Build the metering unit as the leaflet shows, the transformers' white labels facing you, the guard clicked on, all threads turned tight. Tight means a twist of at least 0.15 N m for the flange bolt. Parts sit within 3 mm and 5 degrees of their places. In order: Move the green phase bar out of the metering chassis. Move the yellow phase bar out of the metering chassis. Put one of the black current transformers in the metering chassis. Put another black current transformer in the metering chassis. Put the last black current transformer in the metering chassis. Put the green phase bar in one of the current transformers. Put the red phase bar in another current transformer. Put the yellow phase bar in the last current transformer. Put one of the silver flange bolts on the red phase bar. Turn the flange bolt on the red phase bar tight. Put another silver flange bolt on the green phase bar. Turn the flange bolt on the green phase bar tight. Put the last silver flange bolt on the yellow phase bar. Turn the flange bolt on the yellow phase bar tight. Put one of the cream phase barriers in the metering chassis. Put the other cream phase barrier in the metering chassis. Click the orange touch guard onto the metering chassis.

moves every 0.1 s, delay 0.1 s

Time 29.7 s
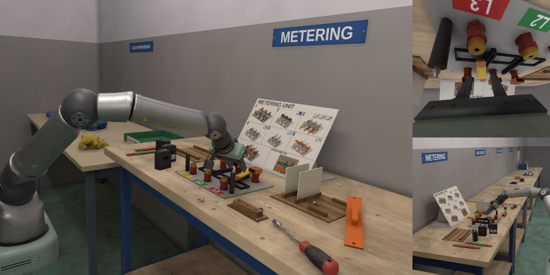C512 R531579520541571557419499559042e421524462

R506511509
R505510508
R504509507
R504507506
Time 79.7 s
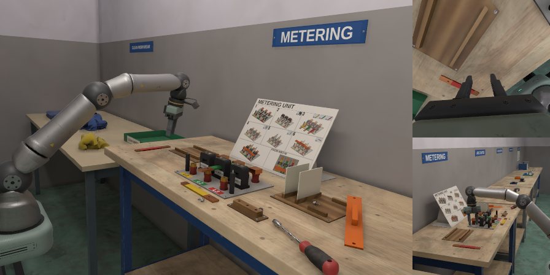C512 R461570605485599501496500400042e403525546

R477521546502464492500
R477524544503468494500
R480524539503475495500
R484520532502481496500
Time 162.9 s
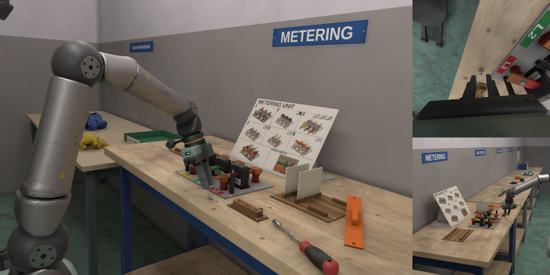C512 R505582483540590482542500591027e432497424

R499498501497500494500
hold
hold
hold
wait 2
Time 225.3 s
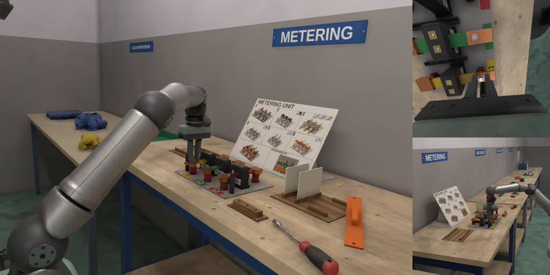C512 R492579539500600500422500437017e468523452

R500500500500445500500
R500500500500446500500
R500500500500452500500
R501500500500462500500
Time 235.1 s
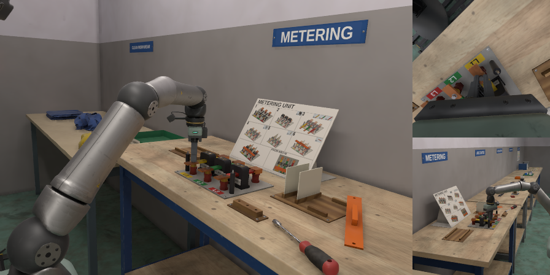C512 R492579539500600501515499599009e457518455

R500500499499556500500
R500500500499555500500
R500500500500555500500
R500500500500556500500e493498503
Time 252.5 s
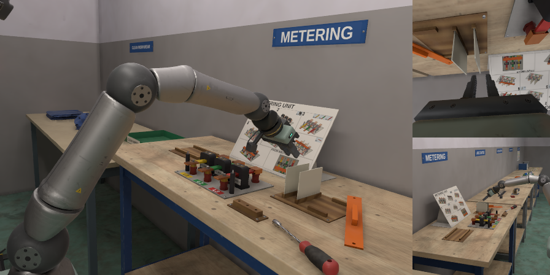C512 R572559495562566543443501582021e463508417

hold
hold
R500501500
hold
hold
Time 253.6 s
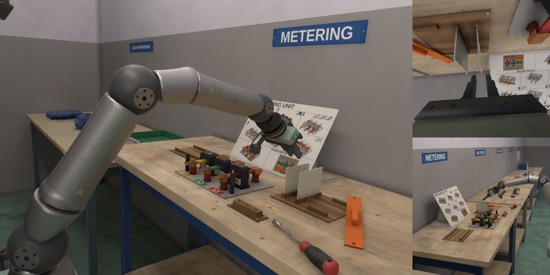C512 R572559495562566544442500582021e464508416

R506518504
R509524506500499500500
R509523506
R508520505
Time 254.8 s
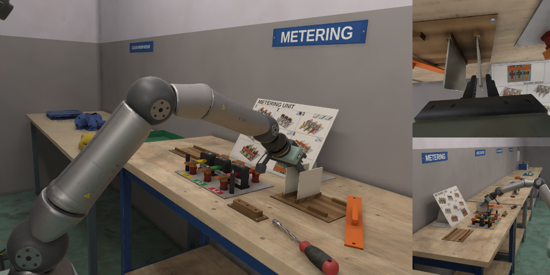C512 R578574499561565544441500581007e472514420

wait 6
R500499500
hold
hold
hold
R500491500
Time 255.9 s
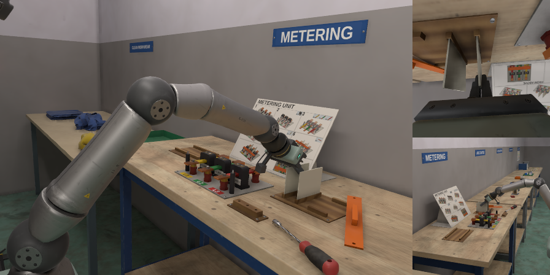C512 R578574499561565544441500581002e472514420

R499481500
R495472503
R490467507
R482461511
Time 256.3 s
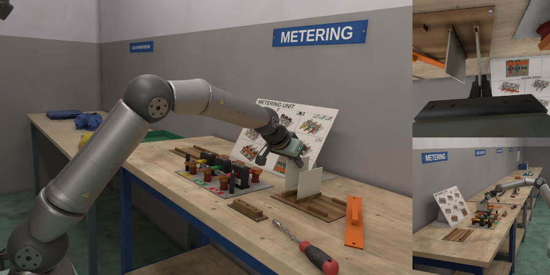C512 R577566499561565544441500581002e470512419

R475458515
R467463520
R462472523
R457483526
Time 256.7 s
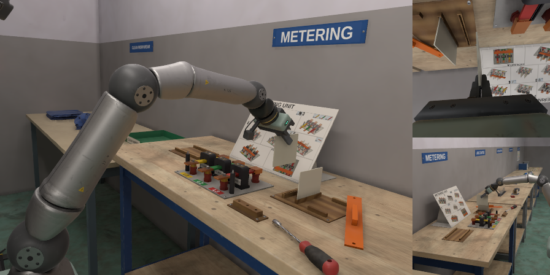C512 R566549506561565544441500581002e461507422

R454494527
R454503528
R456510527
R462524523500499501500
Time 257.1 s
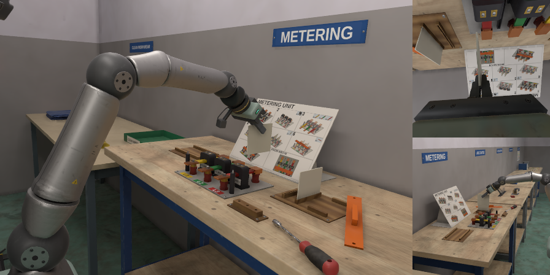C512 R547545518561565544441500581002e449502426

R470535518e493499506
R482539511e499501506
R491535506
R497528502
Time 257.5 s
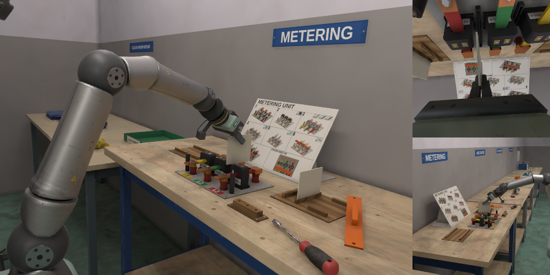C512 R533559526561566545441500581002e445501429

R499519500
R500509499
hold
R500500500
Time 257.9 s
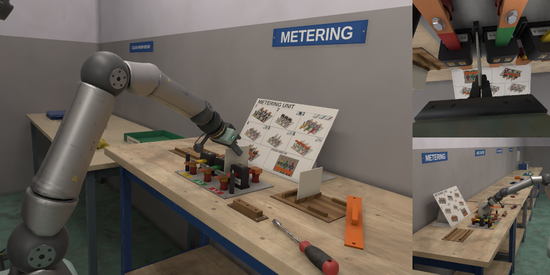C512 R533568526560566545441500581002e445502431

hold
R500500500
R501503500500501500500
R501507501500502499500
R500509501
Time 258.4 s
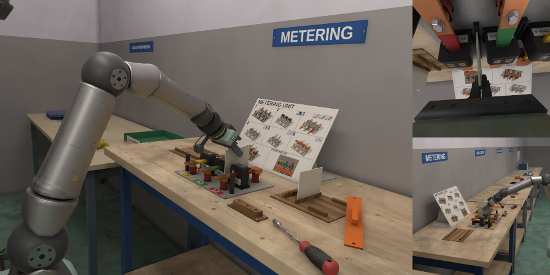C512 R533569526561566544442500581002e445502431

R500508500
R500506500
R500506500
R500504500
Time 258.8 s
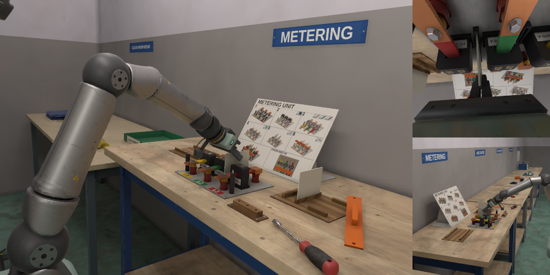C512 R533572526562565544442500582002e445503433

R500502500
R500501500
hold
hold
R500500500500500500513
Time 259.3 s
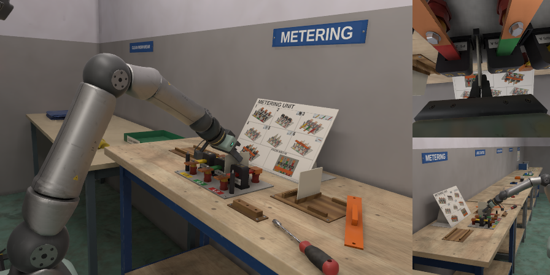C512 R533573526562565544442500582002e445503433

hold
hold
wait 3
R496492498
R493482495
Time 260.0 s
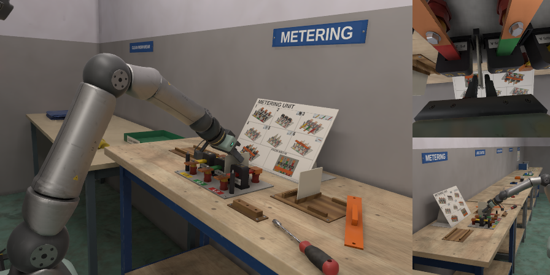C512 R533573526562565544442500582015e445503433

R494474491
R500473486
R515480479
R531490472
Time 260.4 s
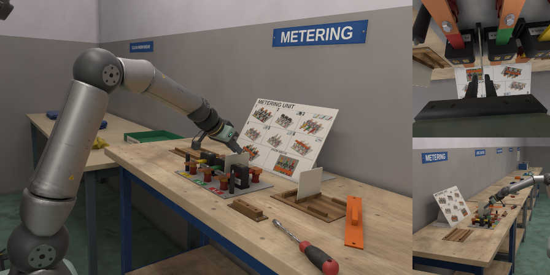C512 R532562521562565544442500582015e442500427

R542496468
R545497466500500500506
R547498465
R547498465e528509482
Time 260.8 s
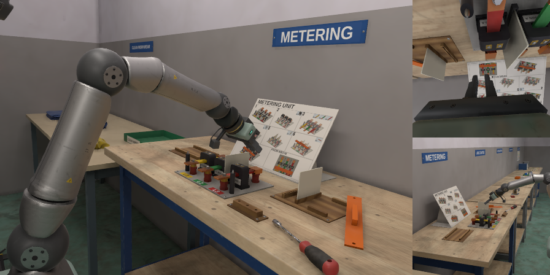C512 R550560507562566544442500582022e450502421

R546498466
R545498467
R539498471
R533498475
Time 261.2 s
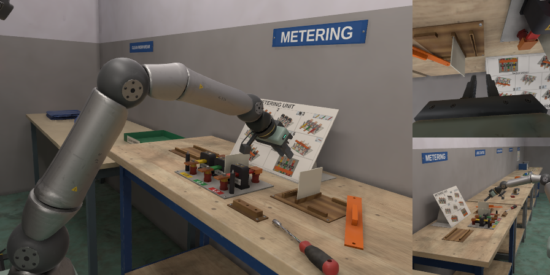C512 R570559492562566544442500582021e463507413

R524499482
R516500488
R508500494
hold
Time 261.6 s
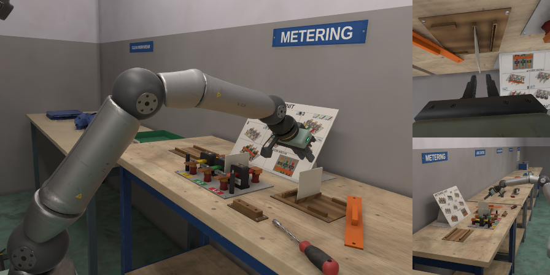C512 R580559485562565544442500582021e468510411

hold
hold
R503508503
R506517505
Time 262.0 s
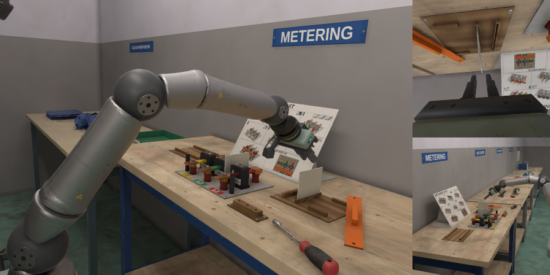C512 R580559485562565544442500582021e468511411

R508524506
R508525506
R507520506500499500500
R506515504
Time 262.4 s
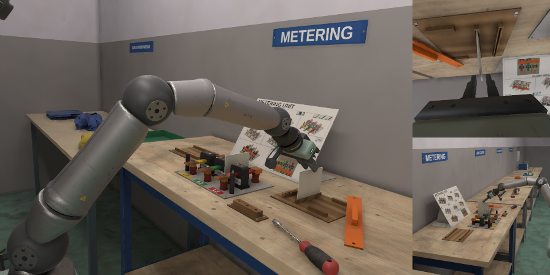C512 R583569488562565544442500581021e473514413

R504510503
R503509503
R502505501
hold
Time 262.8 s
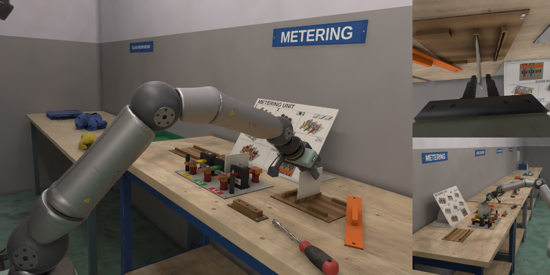C512 R585574489561565544442500581021e475516414

hold
R500500500500500500479
hold
hold
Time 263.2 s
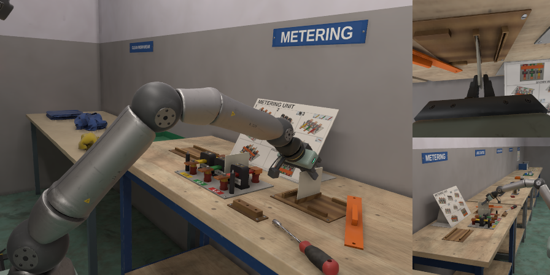C512 R585574489561565544442500581003e475516414

hold
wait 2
R499491500
R498481501
R494471505500500500500
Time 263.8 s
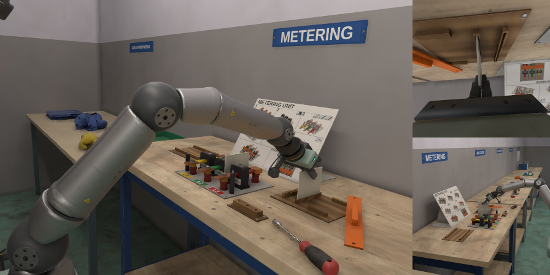C512 R585572489561565544442500581002e475516414

R488465511
R481460517
R475458521
R471459524
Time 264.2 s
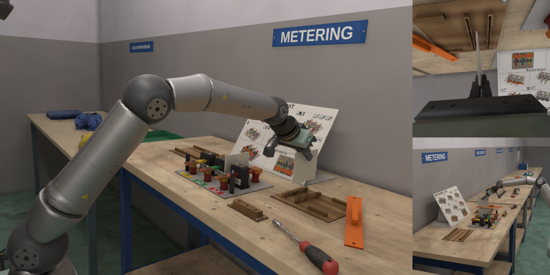C512 R579555494561566544442500581002e467510418

R468464527
R464472531e481490510
R461479534
R459488535
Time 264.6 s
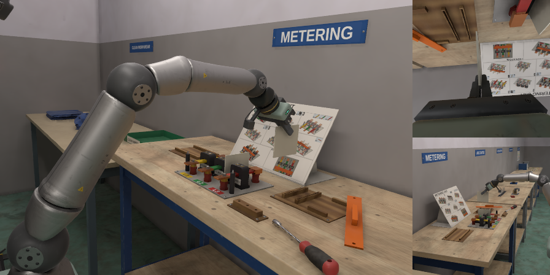C512 R564541507562565544442500581002e458506423

R458496536
R457499536
R457500536
R457501537
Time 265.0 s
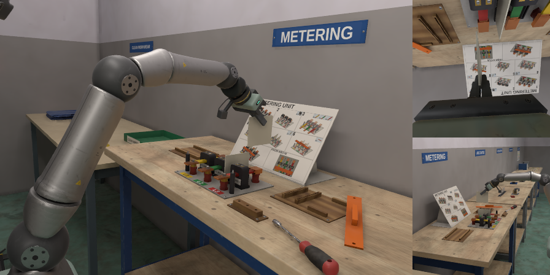C512 R545539523562565544442500581002e450503429

R458502537
R459510534
R462521531
R472535524
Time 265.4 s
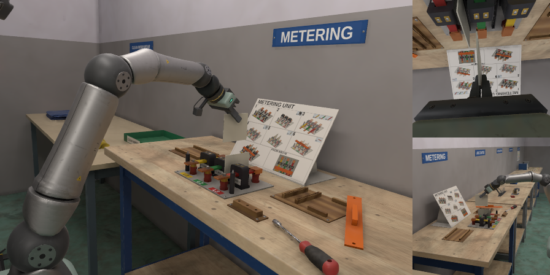C512 R526542539562565544442500581002e444503436

R482546516
R492546508e503504507
R497540502
R500529500
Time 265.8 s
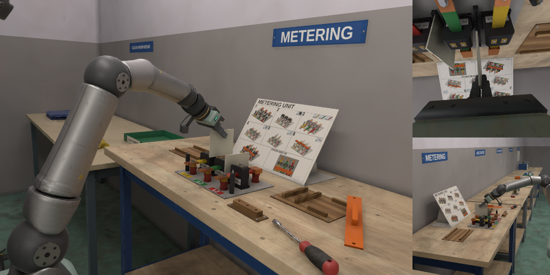C512 R520558545562565544442500581002e444504439

R499519500
R500509500
hold
hold
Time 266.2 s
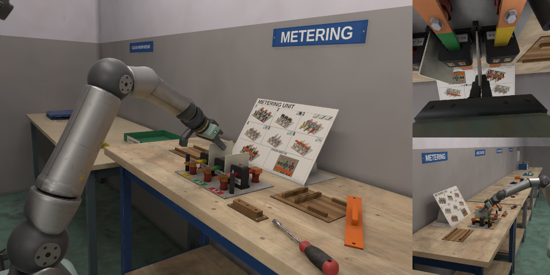C512 R520568545561566544442500581002e445505441

hold
R501503499
R501506499501500500500
R500508500
R500508500
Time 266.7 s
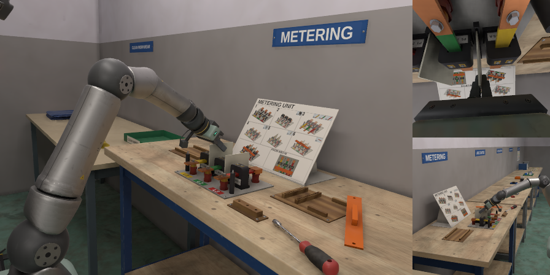C512 R520569545561565544442500581002e445505441

R501507500
R500506500
R499504500
R500502500
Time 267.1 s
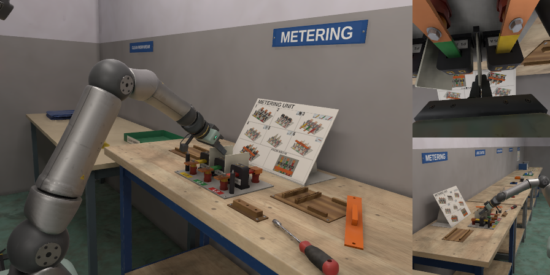C512 R520573545561565545442500581002e445506442

R500501500
hold
hold
hold
R500500500500500500513
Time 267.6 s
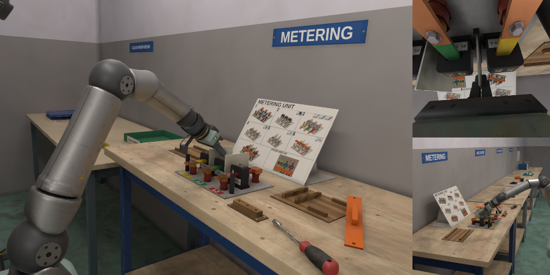C512 R520573545561565545442500581002e445506442

hold
hold
hold
hold
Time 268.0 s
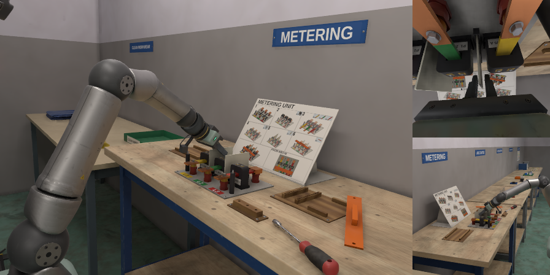C512 R520573545561565545442500581015e445506442

hold
hold
R497492498
R494483495
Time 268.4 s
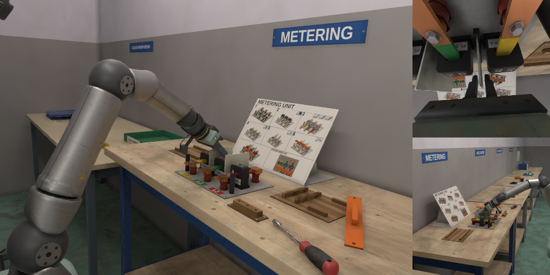C512 R520573545561565544442500581015e445505441

R493475491
R497472487500501500500
R510477478500504500500
R525484469500507500500
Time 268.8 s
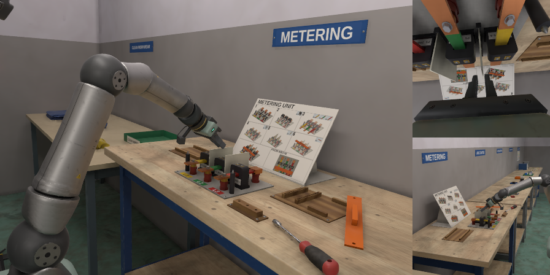C512 R518562540562565544443499582015e441502435

R536489462500510501500
R539491460501511501540
R541493459501513500540
R541495458501514500540
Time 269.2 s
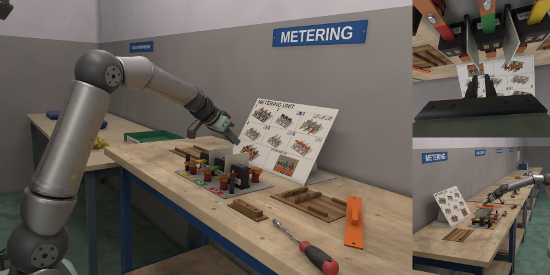C512 R534557523567565534456498590036e442501431

R540498458501515500540
R541499457500516500540
R541499458500516501517
R540500458501517501500e517506499
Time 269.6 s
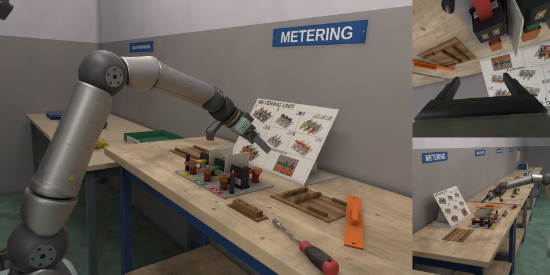C512 R552556504573565518478497598107e446502431

R540501457501517500500
R540502457501517500500
R540505458501517499500
R539509458501516499500
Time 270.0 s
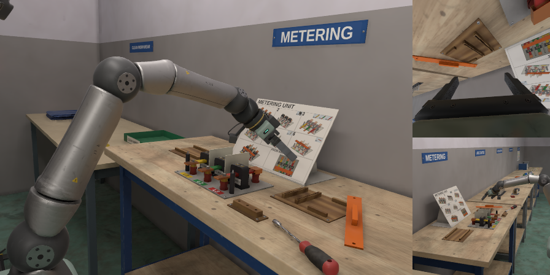C512 R570557485575566500504495600107e455506431

R537514460501516500500
R536519461501515500500
R534525463501513500500
R532528465501512499500
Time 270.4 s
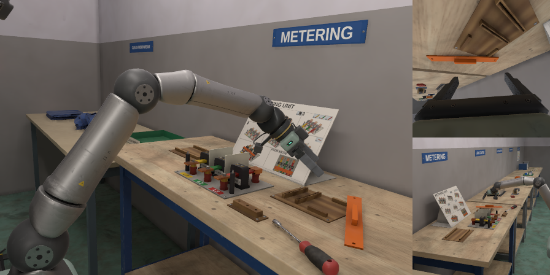C512 R586564467573566483527494596107e466513434

R528527470500510499500
R523523476500507500500
R517516482500504500500
R511511488500503500500
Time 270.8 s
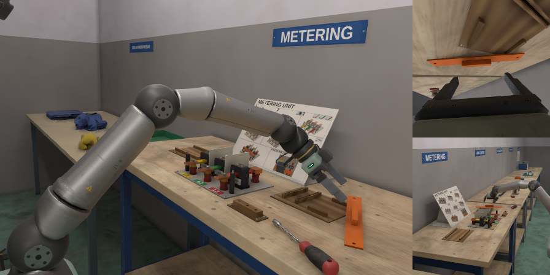C512 R598575455571566474540493591107e475520435

R505505495
hold
hold
hold
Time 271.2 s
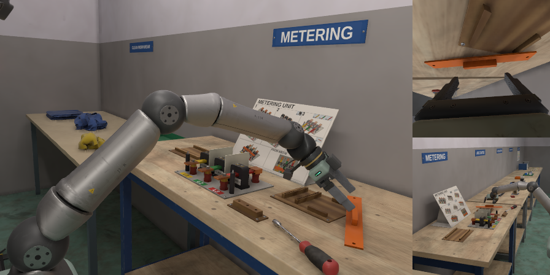C512 R600577453570566473542493591107e476521435

R502507499e503502497
R505513498
R507516497
R506515499
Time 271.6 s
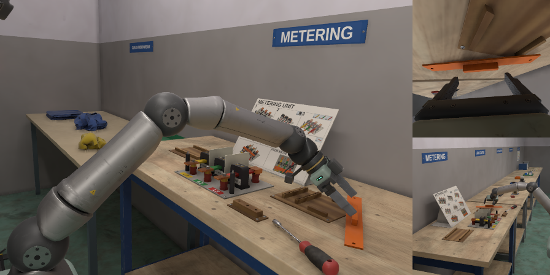C512 R601581452570566473542493591107e478523435

R505512498
R504510498
R503508499
R503507500
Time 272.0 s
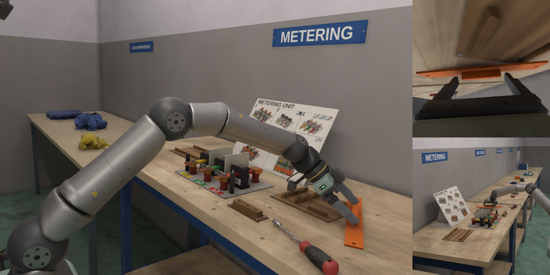C512 R603586451570566473542493591107e480525435

R502504500
hold
hold
R500500500500500500460
R500500500500500500460
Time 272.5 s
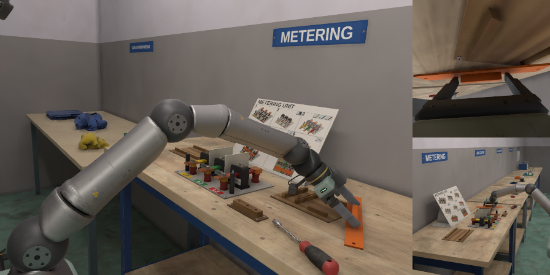C512 R604587451570566473542493591107e481526435

R500500500500500500460
R500500500500500500490
R500500500500500500490
R500500500500500500490
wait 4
R500491500
R498482501
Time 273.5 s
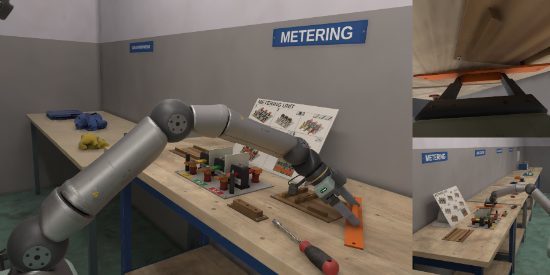C512 R604587451570566473542493591089e481526435

R492474506500498500500
R484470512500496500500
R474466518499494500500
R467466524499492500500
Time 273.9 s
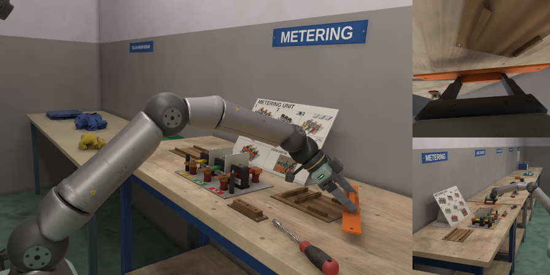C512 R599575455571566476538493592089e473519434

R462468528500490500500
R461471528500488500500
R459477530499487500500
R458482531499486501500
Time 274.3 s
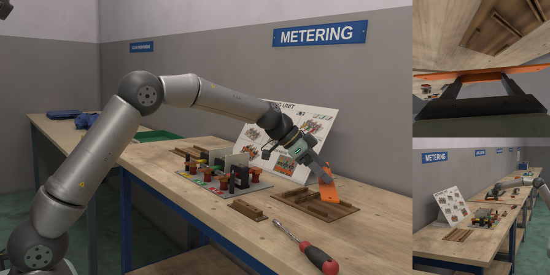C512 R582562467575565487522494597089e458508431

R456488533499485501500
R455494533499485500500
R454498534499485500500
R454499533499485500500
